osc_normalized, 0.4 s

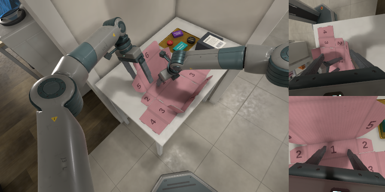R 769 -3 818, 31 15 -94, 43 -90 0, 91. L 717 129 949, -30 -26 -92, 64 66 -40, 110. Base. Camera 288 115 1539, 48 2 -88, -14 -99 -10

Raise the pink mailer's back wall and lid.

[0.000, 0.000, 0.000, 0.000, 0.000, 0.000, -0.42, -0.016, 0.016, -0.229, 0.162, -0.210, -0.068, -0.10, 0.000, 0.000, 0.000]
